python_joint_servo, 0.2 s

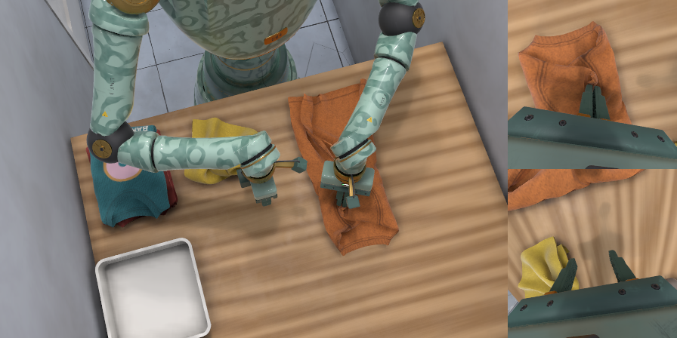R joints 36 38 -53 112 83 -117 21, 403 -191 98, 12 0 -99, 96 -27 11, 60. L joints 51 2 -71 63 56 -77 37, 515 -35 27, 30 -16 -94, -68 -73 -9, 2. Torso joints 407. Base. Camera 630 -334 1302, -22 12 -97, 52 86 -1
right.servo_j([0.636, 0.667, -0.929, 1.961, 1.442, -2.050, 0.358])
right.gripper.move(0.060)
left.servo_j([0.883, 0.028, -1.241, 1.093, 0.973, -1.350, 0.646])
left.gripper.move(0.002)
torso.move(0.407)
base.move(0.000, 0.000, 0.000)

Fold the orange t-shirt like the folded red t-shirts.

left.servo_j([0.885, 0.026, -1.239, 1.106, 0.977, -1.368, 0.660])
left.gripper.move(0.014)
